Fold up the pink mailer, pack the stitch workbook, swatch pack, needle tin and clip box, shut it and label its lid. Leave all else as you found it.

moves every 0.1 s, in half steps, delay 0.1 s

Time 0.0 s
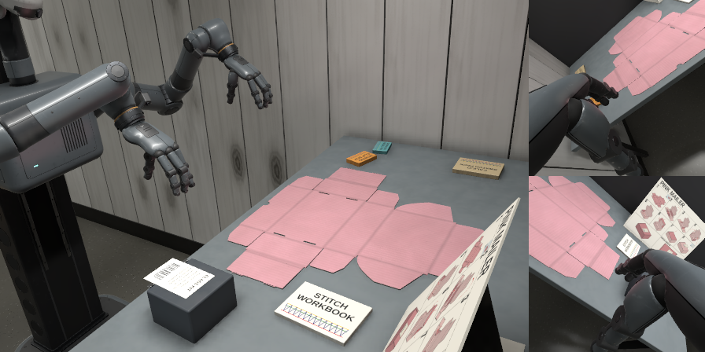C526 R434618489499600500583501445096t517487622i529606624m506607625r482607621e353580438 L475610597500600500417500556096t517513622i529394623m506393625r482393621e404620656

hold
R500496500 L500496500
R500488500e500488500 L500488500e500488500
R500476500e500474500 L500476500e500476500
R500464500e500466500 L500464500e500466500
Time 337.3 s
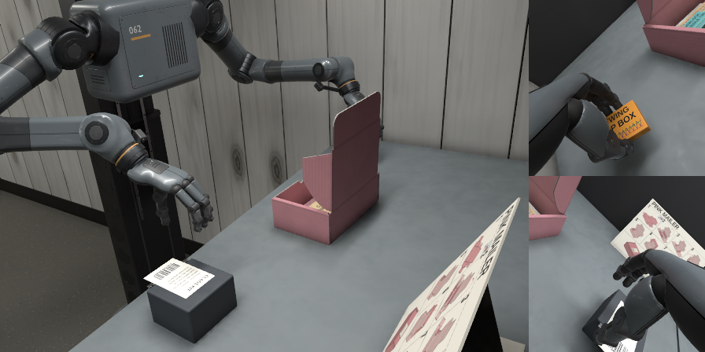C526 R449623453513599495592486464078t517499624i528594625m506594625r483594621e332575483 L555639587496600492439504579047t517484624i526421625m506420624r485421621e472599663

L441468441498492499500
L434474434498494499500
L433474431497494498500
L433476431497492498500
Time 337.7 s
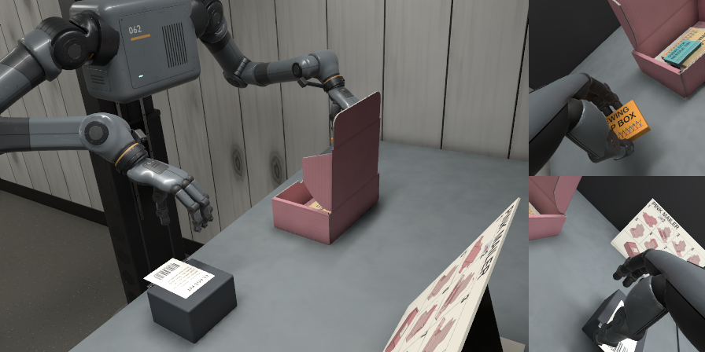C526 R448623453513599495592486464078t517499624i528594625m506594625r483594621e332575483 L541633573498599490434506575047t517484624i526421625m506420624r485421621e467603660

L433476431498492499500
L439480427498492499500e488530458
L444484424497494498500
L448490417498494496500
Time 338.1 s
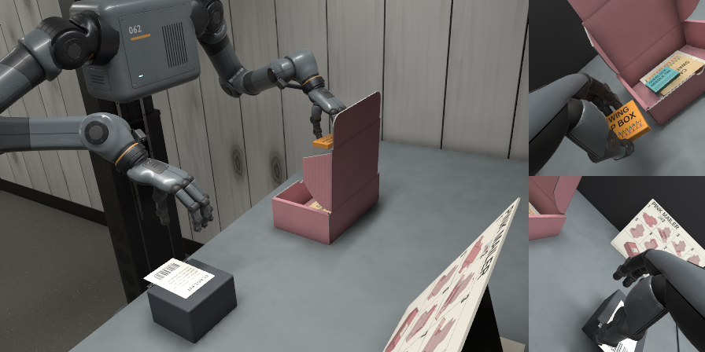C526 R448623453513599495592486464078t517499624i528594625m506594625r483594621e332575483 L528628557500599488430508571047t517484624i526421625m506420624r485421621e464610652

L452494412500494497500
L453496413498494499500
L453498413497492498500t500484497i499509499r500504499
L454498412497492498500
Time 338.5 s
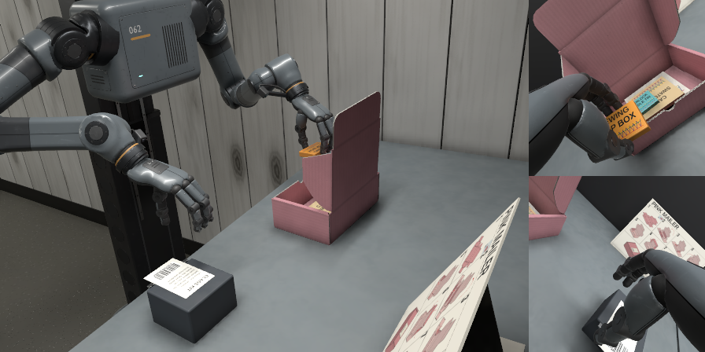C526 R449623453513599495592486464078t517499624i528594625m506594625r483594621e332575483 L517627538502599487426510567047t517484624i526421625m506420624r485421621e465615638

L454496412497494498500
L457496416497494498500
L459496422497494498500
L470498442498494499500
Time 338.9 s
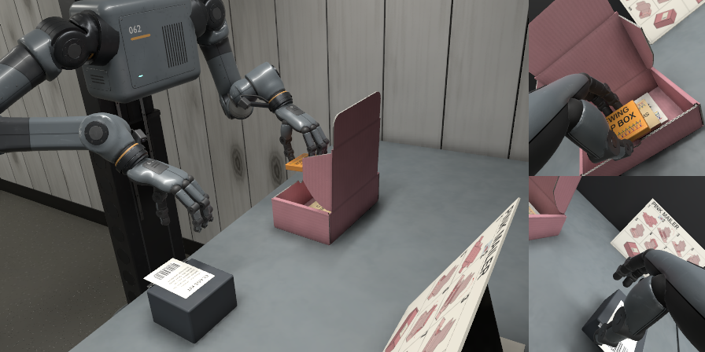C526 R448623452513599495592486464078t517499624i528594625m506594625r483594621e332575483 L508626520505599485423513562047t517484623i526421625m506420624r485421621e465618622

L481498465e515498472
L492498484e520496492
hold
hold
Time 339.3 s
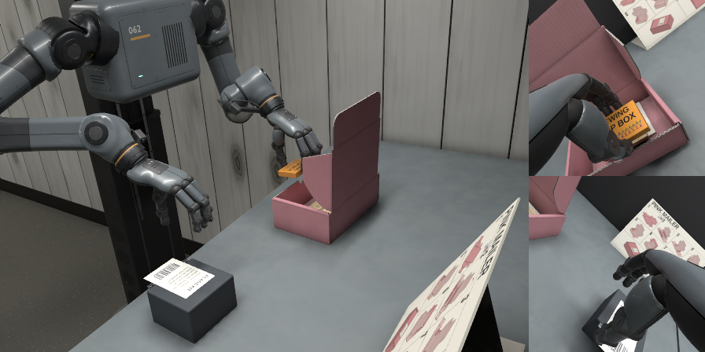C526 R449623453513599495592486464078t517499624i528594625m506594625r483594621e332575483 L505626515505599485422513561047t517484623i526421625m506420624r485421621e467618618

hold
L506504495
L516510487
L533518477
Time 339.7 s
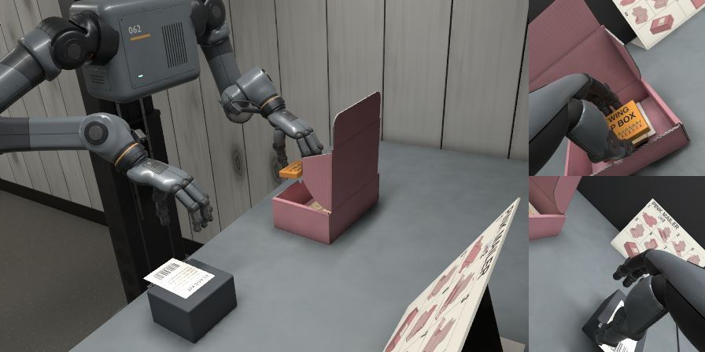C526 R448623453513599495592486464078t517499624i528594625m506594625r483594621e332575483 L507627514505599485422513561047t517484623i526421625m506420624r485421621e468618617

L545526468
L545532463
L539538469502498501500
L525544481502498504500
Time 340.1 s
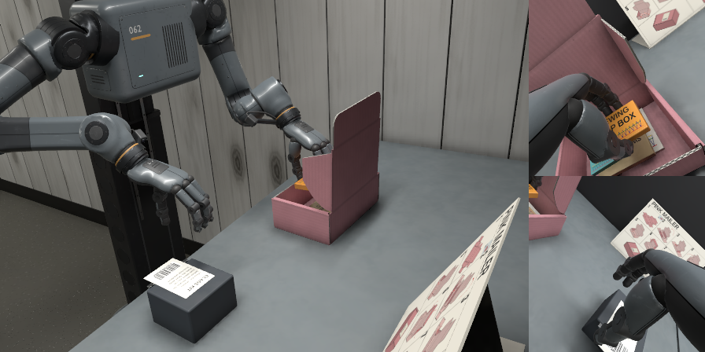C526 R449623452513599495592486464078t517499624i528594625m506594625r483594621e332575483 L516634506504599486422512561047t517484623i526421625m506420624r485421621e472617611

L514548490504500505500
L508548496505500506500e519494501
L504542498504500508500e522494501
L503532500504500508500
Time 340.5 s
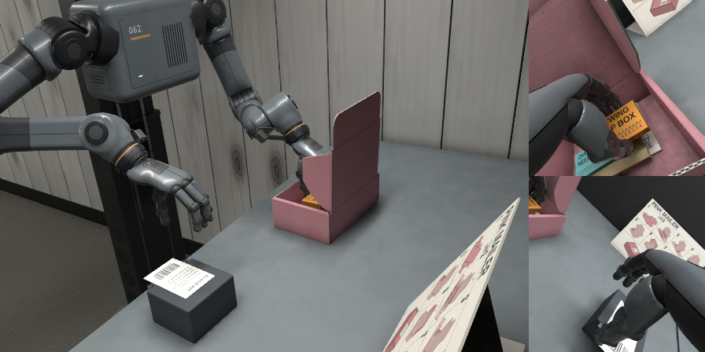C526 R448623453513599495592486464078t517499624i528594625m506594625r483594621e332575483 L518643505501599490421507561047t517484623i526421625m506420624r485421621e474616610

L500520500504500505500
L500508500
hold
hold
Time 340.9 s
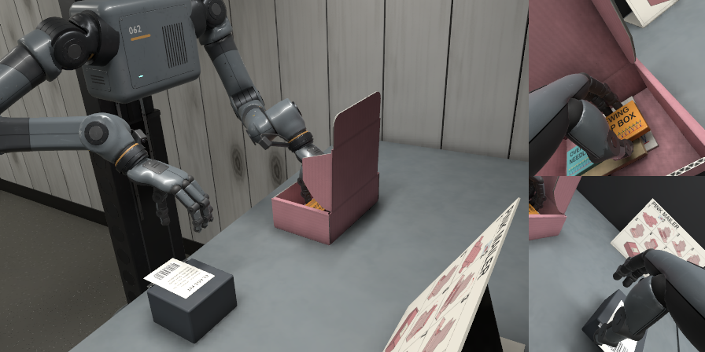C526 R448623453513599495592486464078t517499624i528594625m506594625r483594621e332575483 L518647505497600492421503561047t517484623i526421625m506420624r485421621e475615610

hold
L500504500
L500508500
L500512500
L500498500
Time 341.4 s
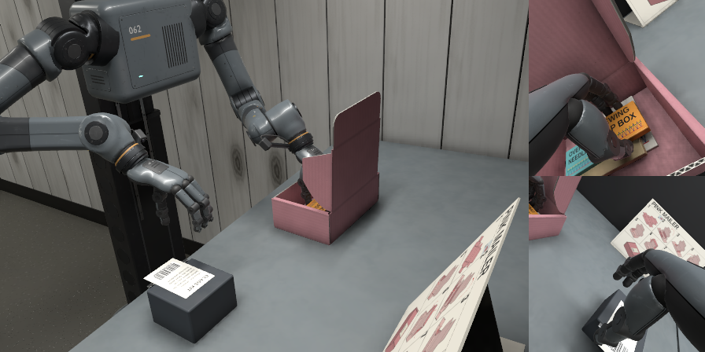C526 R448623453513599495592486464078t517499624i528594625m506594625r483594621e332575483 L518648505497600492421503561047t517484623i527421625m506420624r485421621e475615610

Lt502484498r500503500
hold
hold
hold
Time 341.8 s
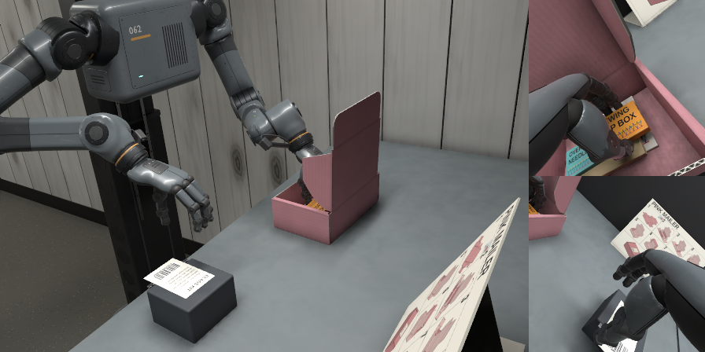C526 R448623453513599495592486464078t517499624i528594625m506594625r483594621e332575483 L518648505497600492421503561047t517484624i527421625m506420624r485421621e475615610

hold
L498500499
L497500498
L496502495
L498504496
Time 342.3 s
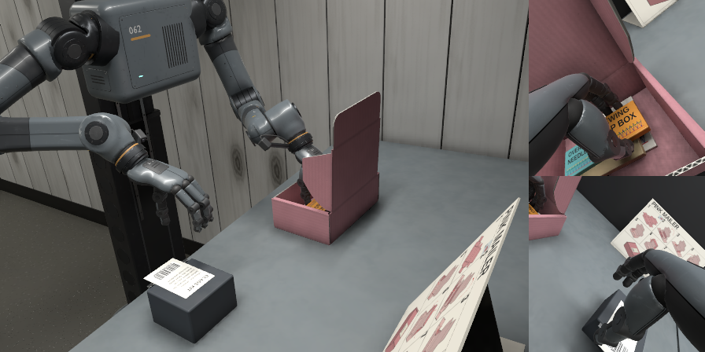C526 R448623453513599495592486464078t517499624i528594625m506594625r483594621e332575483 L518648504497600492421503561047t517484624i527421625m506420624r485421621e475616609

L498508499
L499510502
L499510502
L500510500
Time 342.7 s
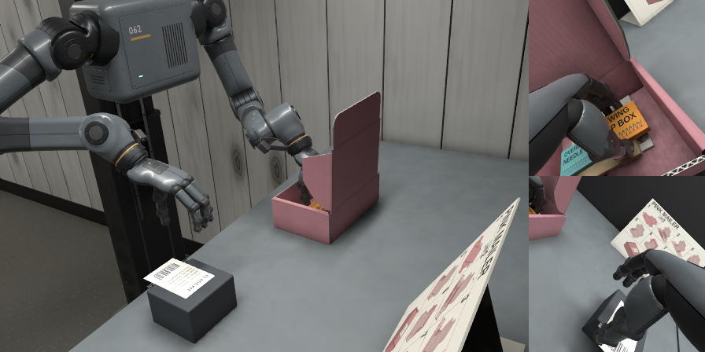C526 R448623453513599495592486464078t517499624i528594625m506594625r483594621e332575483 L517650504497600492421503562047t517484624i527421625m506420624r485421621e475616609

L500510500
L500500500
hold
hold
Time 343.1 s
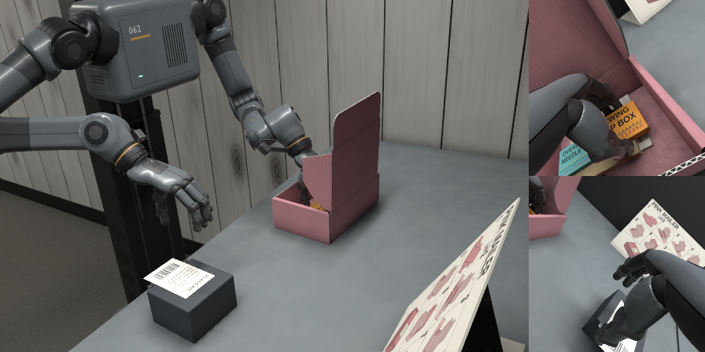C526 R448623453513599495592486464078t517499624i528594625m506594625r483594621e332575483 L517650504497600492421503562047t517484624i527421625m506420624r485421621e475616609

hold
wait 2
Lt500487498i500508499m500503499r500502500
L502500501t500494500i500503500m500501500r500501500
Lt500501500i500499500m500499500r500499500
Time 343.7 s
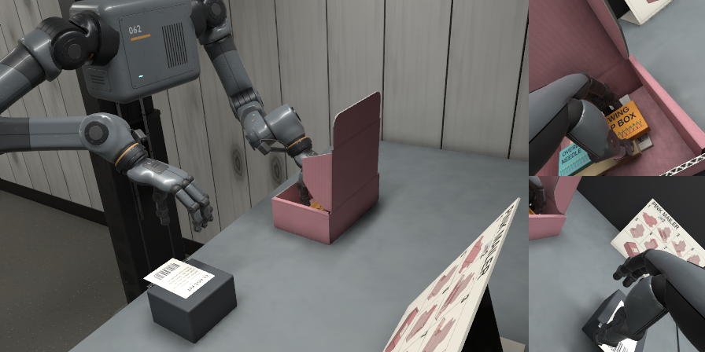C526 R448623453513599495592486464078t517499624i528594625m506594625r483594621e332575483 L517650504497600492421503562047t517484624i527420625m506420624r485421621e475616609

Lt500501500m500499500r500499500
L500500500t500501500i500498500m500498500r500498500
Lt500502500i500498500m500497500r500497500
Lt500505500i500495500m500495500r500495500
